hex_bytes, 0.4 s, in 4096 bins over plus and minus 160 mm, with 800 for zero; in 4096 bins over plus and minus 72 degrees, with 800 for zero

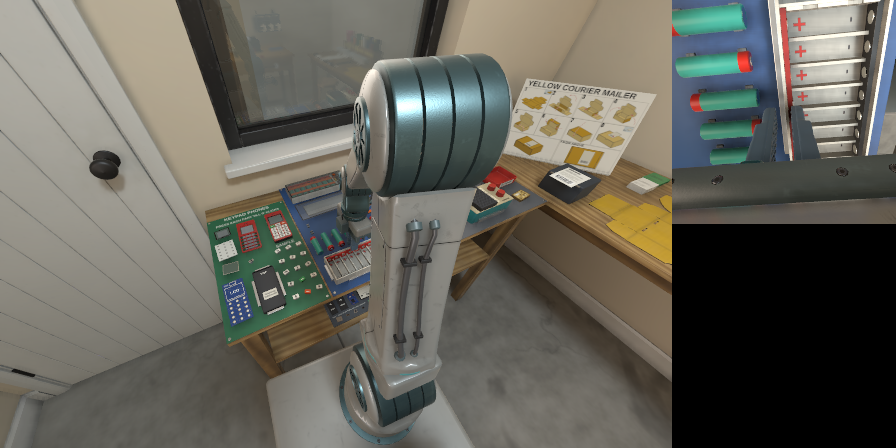R 47 552 449, 0 100 0, 43 0 -90, 13. Base. Camera 586, 0 72 69, 100 0 0

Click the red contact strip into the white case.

7FE7FB854800800800E15800800800
